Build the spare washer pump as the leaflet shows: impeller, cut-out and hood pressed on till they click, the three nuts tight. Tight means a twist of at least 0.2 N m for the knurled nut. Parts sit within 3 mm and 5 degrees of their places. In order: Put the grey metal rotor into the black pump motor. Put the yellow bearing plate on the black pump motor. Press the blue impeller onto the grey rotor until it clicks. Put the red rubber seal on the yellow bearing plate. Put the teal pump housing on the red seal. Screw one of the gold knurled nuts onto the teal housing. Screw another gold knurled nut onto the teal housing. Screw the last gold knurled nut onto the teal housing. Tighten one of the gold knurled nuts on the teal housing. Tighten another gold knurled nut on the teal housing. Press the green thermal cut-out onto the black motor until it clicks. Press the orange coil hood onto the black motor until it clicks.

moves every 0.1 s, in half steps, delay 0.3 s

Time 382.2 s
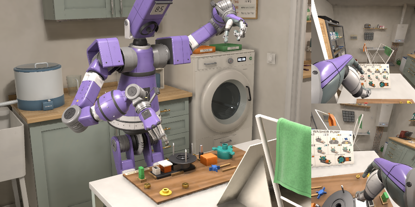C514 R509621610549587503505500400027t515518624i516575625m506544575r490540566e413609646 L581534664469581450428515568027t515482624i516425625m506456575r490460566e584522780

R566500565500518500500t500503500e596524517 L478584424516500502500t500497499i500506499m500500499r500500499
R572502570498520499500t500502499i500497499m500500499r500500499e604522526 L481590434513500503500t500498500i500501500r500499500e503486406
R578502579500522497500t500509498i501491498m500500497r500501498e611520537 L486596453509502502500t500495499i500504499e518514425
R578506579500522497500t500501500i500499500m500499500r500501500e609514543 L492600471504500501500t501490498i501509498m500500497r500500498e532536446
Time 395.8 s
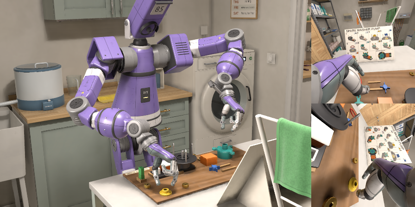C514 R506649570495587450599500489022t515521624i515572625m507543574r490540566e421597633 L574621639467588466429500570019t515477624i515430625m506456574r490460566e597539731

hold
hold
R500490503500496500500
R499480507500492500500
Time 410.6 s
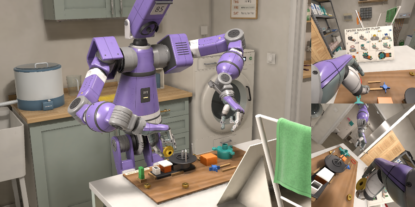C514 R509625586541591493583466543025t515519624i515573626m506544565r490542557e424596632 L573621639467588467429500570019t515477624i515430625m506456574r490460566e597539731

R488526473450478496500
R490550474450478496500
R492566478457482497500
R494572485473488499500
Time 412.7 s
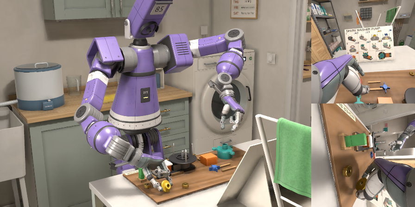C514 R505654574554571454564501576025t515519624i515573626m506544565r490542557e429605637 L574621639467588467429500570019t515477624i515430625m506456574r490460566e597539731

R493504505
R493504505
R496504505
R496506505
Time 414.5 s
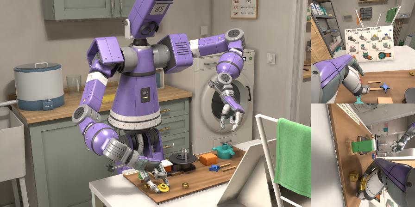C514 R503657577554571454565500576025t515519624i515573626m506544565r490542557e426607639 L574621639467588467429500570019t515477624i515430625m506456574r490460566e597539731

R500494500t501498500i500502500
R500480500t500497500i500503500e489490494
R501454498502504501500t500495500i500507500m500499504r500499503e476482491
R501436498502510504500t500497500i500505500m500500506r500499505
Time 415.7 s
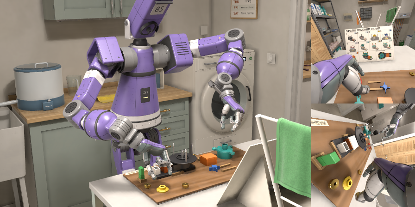C514 R503643577527582450588500548034t515513624i515581626m506543574r490540565e417602638 L574621639467588467429500570019t515477624i515430625m506456574r490460566e597539731

R504498498526556503500
R504498495526554503500
R502500497527554498500
R501500496525556497500
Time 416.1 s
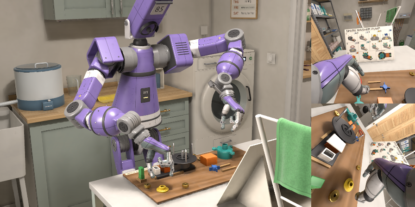C514 R503643576505591458599500512034t515513624i515581626m506543574r490540566e419602637 L574621639467588467429500570019t515477624i515430625m506456574r490460566e597539731

R501500496525556494500
R501496496525554491500
R501498496523554487500
R498500496521554486500
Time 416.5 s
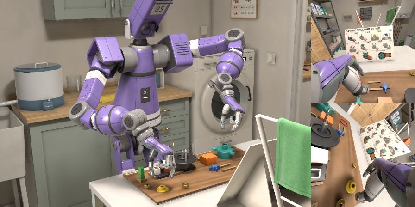C514 R503644576494596474598500478034t515513624i515581626m506543574r490540566e423603637 L574621639467588467429500570019t515477624i515430625m506456574r490460566e597539731

R498502496520554485500
R498500496520554485500
R497500498516554482500
R497500498515554481500
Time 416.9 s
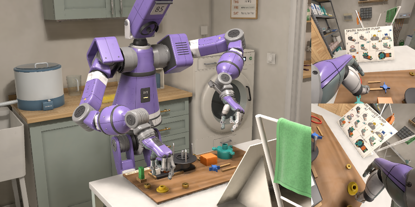C514 R503643576495600493582500443034t515513624i515581626m506543574r490540566e427605638 L574621639467588467429500570019t515477624i515430625m506456574r490460566e597539731

R496502499513554477500
R496500499511554476500
R494502501509554476500
R497502500507556475500
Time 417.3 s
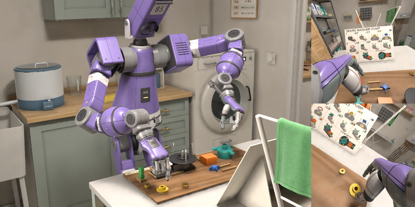C514 R503643576510599506551500414034t515513624i515581626m506543574r490540566e428609641 L574621639467588467429500570019t515477624i515430625m506456574r490460566e597539731

R496502502504554475500
R496502502501554476500
R496508502500550477500
R498514503498544480500
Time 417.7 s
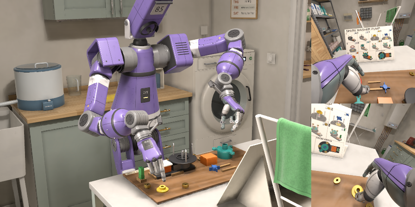C514 R502643576530595504514500401034t515513624i515581626m506543574r490540566e430615647 L574621639467588467429500570019t515477624i515430625m506456574r490460566e597539731

R499522502497532485500
R499528502497522490500
R500526500
R502518501
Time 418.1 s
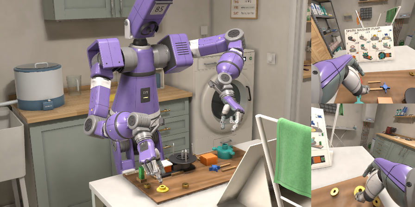C514 R502645576543590491481500402034t515513624i515581626m506543574r490540566e433622655 L574621639467588467429500570019t515477624i515430625m506456574r490460566e597539731

hold
R500504500500500500500
R500500500
hold
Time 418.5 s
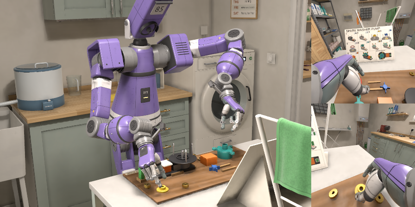C514 R502649576545588488474500403034t515513624i515581626m506543574r490540566e435624659 L574621639467588467429500570019t515477624i515430625m506456574r490460566e597539731

hold
R499504502t500505500i500495500
R500508503
R500518503t500505500i500494500
R500526503t500504500i500495500
R500526503t500504500
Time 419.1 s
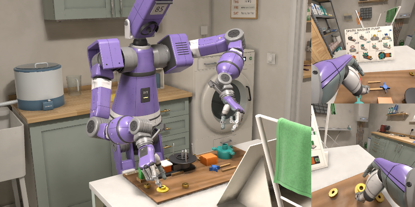C514 R502650576545588488474500403031t515515624i515578626m506543574r490540566e435624659 L574621639467588467429500570019t515477624i515430625m506456574r490460566e597539731

R500520503i500494499
R500510500t500501500i500499499
Rt500501500
Ri500502500
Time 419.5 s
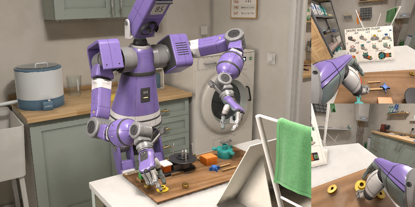C514 R502654576545588488474500403023t515520624i515573626m506543574r490540566e435625661 L574621639467588467429500570019t515477624i515430625m506456574r490460566e597539731

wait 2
Rt500505500i500496500
hold
Rt500505500i500496500
Rt500504500i500496500
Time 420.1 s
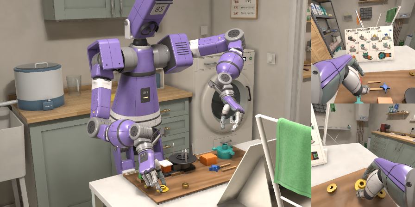C514 R502655576545588488474500403021t515521624i515572625m506543574r490540566e435625661 L574621639467588467429500570019t515477624i515430625m506456574r490460566e597539731

Rt500504500i500496500
Rt499500500i500498500
Rt500504499i500496499r500500499
Rt500508498i501492498m500500497r500500497
Rt501512497i502489497
Rm500500497r500500497
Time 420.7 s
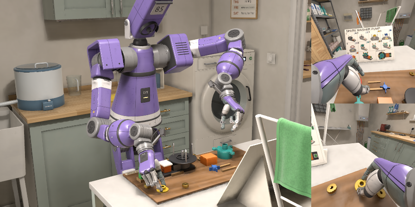C514 R502655576545588488474500403014t515527625i515568626m506543574r490540566e435625661 L574621639467588467429500570019t515477624i515430625m506456574r490460566e597539731

R500492500i501489497m500500497r500500497
R500478500m500500497
R502452501m500500497r500500497
R503428505
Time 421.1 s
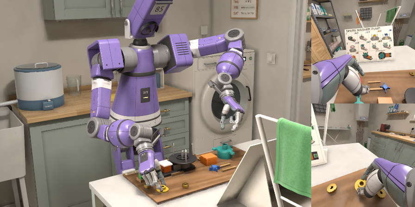C514 R502655576545588488474500403014t515527625i516568625m507543571r490540563e435625661 L574621639467588467429500570019t515477624i515430625m506456574r490460566e597539731

R508412519m500500497r500501497e505490481
R517406536e511492483
R528408558e520496490
R536416574m500501498r500501498
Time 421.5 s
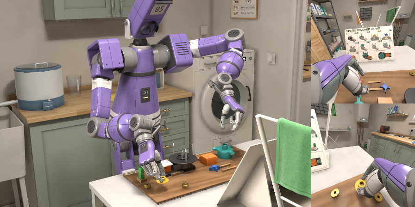C514 R503644577545588488474500403014t515527625i515568625m507543567r490540559e436625659 L573621639467588466429500570019t515477624i515430625m506456574r490460566e597539731

R540436585
R545460594
R551480604m500501498r500501499e526508518
R551504606e514508518
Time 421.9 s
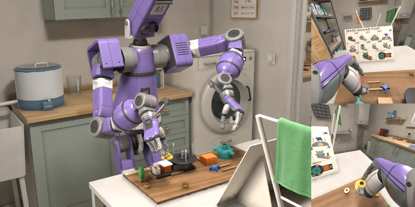C514 R508626589546588487474500403014t515527625i515568625m507544564r490542557e439624658 L574621639467588466429500570019t515477624i515430625m506456574r490460566e597539731

R547528598e507512526
R542548589e499512524
R533548572e494510521
R521538547e495508519
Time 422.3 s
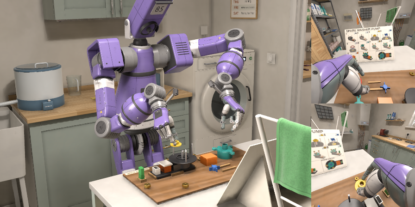C514 R518623610545588487474499403015t515527625i515568625m507545562r490543556e444625661 L574621639467588467429500570019t515477624i515430625m506456574r490460566e597539731

R512524527
R505510509
hold
hold
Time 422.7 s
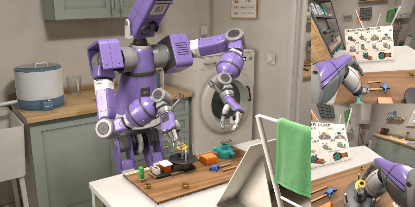C514 R523632622545588488474500403015t515527625i515568625m507545562r490543556e444628666 L574621639467588467429500570019t515477624i515430625m506456574r490460566e597539731

R500500500
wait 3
R500502500
R498504499
R498506499
R498508499501500498500
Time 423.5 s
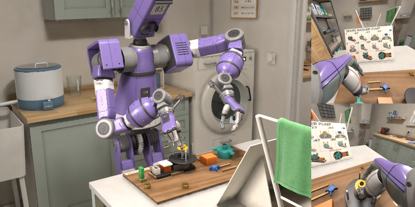C514 R524633623545588488474500403015t515527625i515568625m507545562r490543556e444628667 L574621639467588467429500570019t515477624i515430625m506456574r490460566e597539731

R500512500
R500516500
R500522500
R500528500
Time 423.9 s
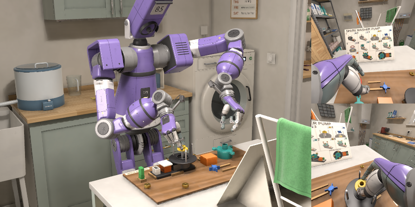C514 R524634623546588488474500403015t515527625i515568625m507545562r490543556e443628668 L574621639467588467429500570019t515477624i515430625m506456574r490460566e597539731

R499530502
R500526500
R500520500
R500512500
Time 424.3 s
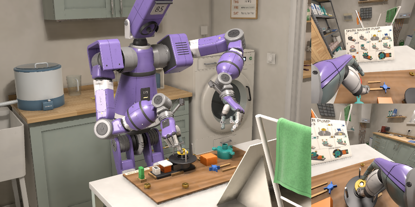C514 R524638623546588489475501403015t515527625i515568625m507545562r490543556e442629669 L574621639467588467429500570019t515477624i515430625m506456574r490460566e597539731

hold
hold
hold
R500500500500502500500t500510497i501490497m500500501r500500501
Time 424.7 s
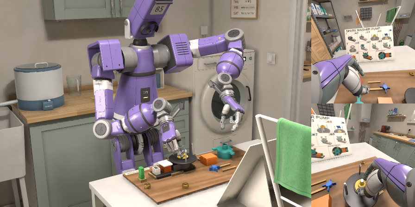C514 R524642623546588488474501403015t515527625i515568625m507545562r490543556e440630671 L574621639467588467429500570019t515477624i515430625m506456574r490460566e597539731

Rt500505499i501495499m500499505r500499504
Rt500499500i500501500m500498508r500497507
Rt500497500i500503500m500499506r500499506
R500496500500498500500t500496500r500499506
R500490500i500503500m500500502r500500504
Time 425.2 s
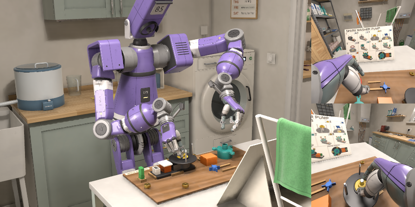C514 R524643623546588488474501404014t515527624i515568625m507544565r490542558e440630671 L574621639467588467429500570019t515477624i515430625m506456574r490460566e597539731

R503468500t499496500m500500502r500499503e512494484
R508444499500502500500t500499500m500500502e529490477
R528430497499504502500m500500502
R546434493500504503500i500499500m500500502
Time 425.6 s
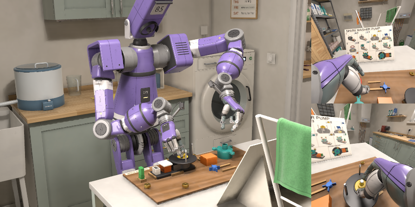C514 R524642623546588488474501403018t515524624i515570625m507544570r490541565e440630671 L573621639467588467429500570019t515477624i515430625m506456574r490460566e597539731

R571454490502506504500m499500502
R587482487502510504500
R596514489501510506500m500500501e587470493
R593538489501510506500e569464478
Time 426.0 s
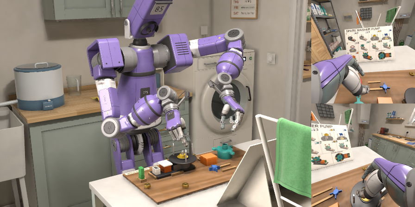C514 R530628622545588487472500404019t515523624i515571625m507543573r490540566e451627666 L573621639467588467429500570019t515477624i515430625m506456574r490460566e597539731

R580560489500508503500e546462465
R561570490500506503500e527464463
R536574493500504500500e509474469
R518568496e499488482
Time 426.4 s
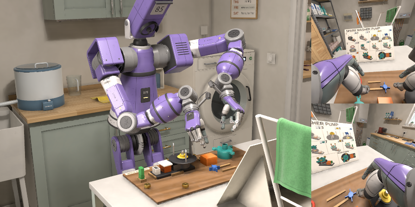C514 R547631620541590486466500406019t515523624i515570625m506543574r490540566e469620663 L574621639467588467429500570019t515477624i515430625m506456574r490460566e597539731

R504552498
R500532500
R497516500
hold
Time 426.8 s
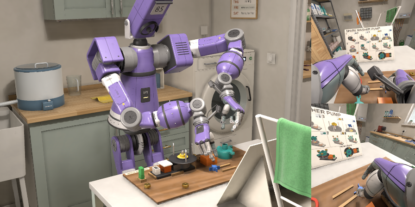C514 R556645619539591484463499407019t515523624i515570625m507543574r490540566e472615657 L574621639467588467429500570019t515477624i515430625m506456574r490460566e597539731

R500502500
hold
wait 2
Le503508505
Le507524513
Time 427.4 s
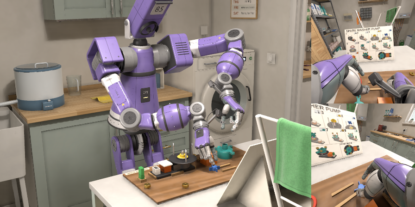C514 R556649619540591484463500407019t515523624i515570625m507543574r490540566e472616658 L574621639467588467429500570019t515477624i515430625m506456574r490460566e597539731

Le511534519
Le510538520
Le508534516
hold
hold
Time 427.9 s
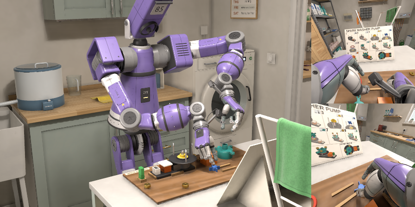C514 R556649619540590484463500407019t515523624i515570625m507543574r490540566e472616658 L574621639467588466429500570019t515477624i515430625m506456574r490460566e599543733

hold
L513500506
L531502512e499482514
R500504500 L557502522e497466520
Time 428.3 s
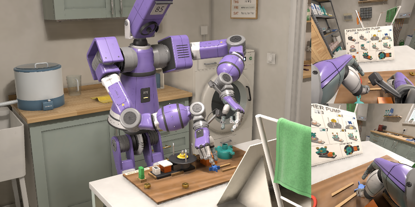C514 R556649619540590484463500407019t515523624i515570625m507543574r490540566e472616658 L574621639467588467429500570019t515477624i515430625m506456574r490460566e600547735

R500510500 L572502529e496458525
R497522500500500503500 L570504530e497470526
R498528499 L555500523
R500528500 L531500512
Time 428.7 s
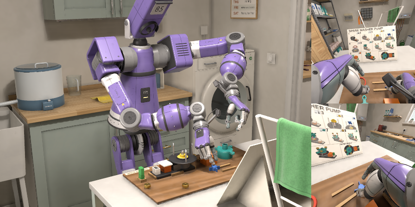C514 R556649619540590484463500407019t515523624i515570625m507543574r490540566e472616658 L581621642467588466429500570019t515477624i515430625m506456574r490460566e599544738

R500522500
hold
hold
R500500500
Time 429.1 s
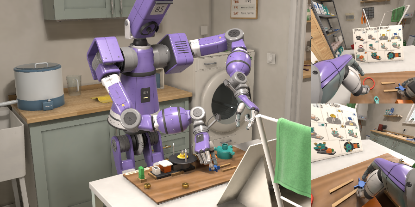C514 R556655619538591484463500407019t515523624i515570625m507543574r490540566e472617659 L591622646467588466429500570019t515477624i515430625m506456574r490460566e599539742

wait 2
Rt500505500i500496500
hold
Rt500505500i500496500
Rt500499500i500496500
Ri500496500
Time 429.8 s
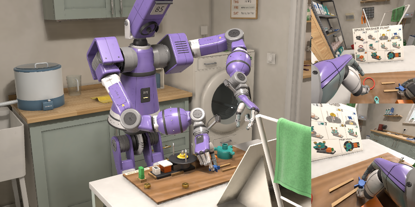C514 R556656619539591484463500407018t515524624i515570625m507543574r490540566e471617659 L591622646467588467429500570019t515477624i515430625m506456574r490460566e599539742

Ri500496500
Ri500495500
Ri500495500
Ri500495500
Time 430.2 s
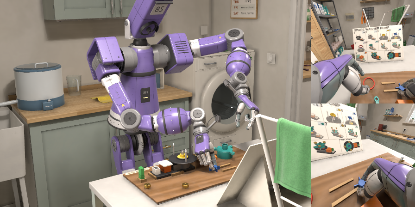C514 R556655619539591484463500407014t515526625i515565625m507543574r490540566e471617659 L591622646467588467429500570019t515477624i515430625m506456574r490460566e599539742

Ri501495500
Rt500505499i500497499
Rt501509498i501493497m500500498r500501498
Rt501513497i502489495m500500497r500500497 L502500501
Ri502489496m500500497
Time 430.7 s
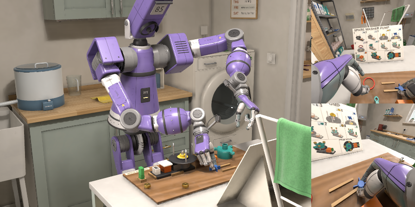C514 R556655618539591484463500407012t515524625i516559626m507543574r490540566e471617659 L591622646467588467429500570019t515477624i515430625m506456574r490460566e599539742

R500492500m500500497r500500497
R500480500m500500497r500500497
R500460500t501508498i502491497m500500497
R500438500t501505499i501494498m500500497r500500497
